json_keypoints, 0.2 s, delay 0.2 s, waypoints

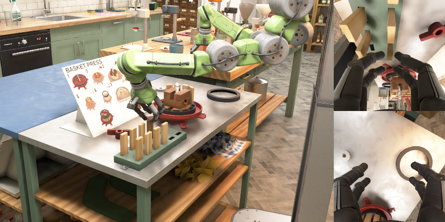R 479 -340 193, 5 -19 -98, -98 -21 -1, 89, tips 19 -52 147, 18 53 147, -18 53 147, -18 -52 147. L 524 332 121, -12 -45 -89, 97 -25 -1, 19, tips 18 18 146, 18 -18 147, -18 -18 146, -18 17 146. Base. Camera 87 1549 630, 28 -89 -36, -95 -30 2
{"right": {"points": [473.8, -317.8, 311.1, 532.8, -328.9, 193.6, 425.8, -351.5, 193.0], "thumb": [18.5, -52.5, 147.0], "index": [18.4, 52.9, 146.7], "middle": [-18.4, 52.9, 146.9], "ring": [-18.4, -52.5, 146.9]}, "left": {"points": [538.3, 385.2, 227.2, 542.9, 326.9, 120.6, 504.7, 336.8, 120.8], "thumb": [18.2, 17.8, 146.4], "index": [18.4, -17.7, 146.6], "middle": [-18.4, -17.7, 146.4], "ring": [-18.4, 17.4, 146.3]}, "base": [0.0, 0.0, 0.000]}

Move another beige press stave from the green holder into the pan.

{"right": {"points": [473.3, -319.3, 310.8, 532.2, -330.2, 193.3, 425.3, -352.8, 192.6], "thumb": [18.5, -52.8, 147.7], "index": [18.4, 53.3, 146.7], "middle": [-18.4, 53.3, 146.8]}, "left": {"points": [538.4, 382.6, 219.6, 536.1, 326.9, 112.7, 512.8, 333.0, 112.7], "thumb": [18.2, 9.2, 146.4], "index": [18.4, -9.4, 146.7], "middle": [-18.4, -9.4, 146.5], "ring": [-18.4, 10.7, 146.4]}, "base": [0.1, 0.1, 0.000]}
